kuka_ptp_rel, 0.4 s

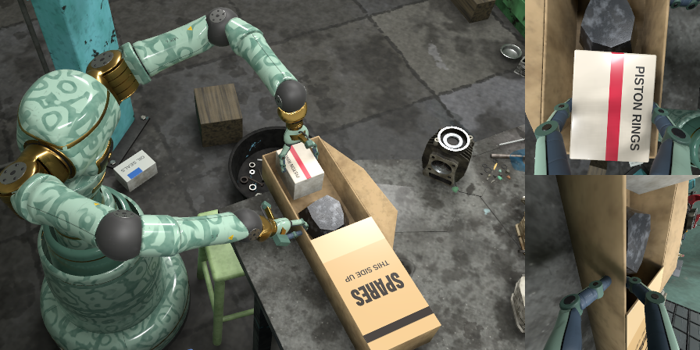R joints 121 17 -130 81 103 -12 18, 584 26 75, 54 54 -64, 45 46 77, 5, tips 0 -6 96, 0 9 97. L joints 124 45 -113 86 107 -65 82, 527 173 114, 26 -22 -94, -70 -71 -3, 69, tips 0 40 97, 0 -40 97. Torso joints 204. Camera 716 -621 1181, -19 55 -81, 93 36 2

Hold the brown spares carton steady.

R: PTP_REL {A1 0.21, A2 0.05, A3 0.04, A4 0.11, A5 0.08, A6 -0.10, A7 -0.01}
R: GRIP(0.0)
L: PTP_REL {A1 -3.45, A2 0.20, A3 -2.09, A4 1.27, A5 -2.50, A6 5.08, A7 0.83}
L: GRIP(54.4)
SET_torso({t1 -1.1})
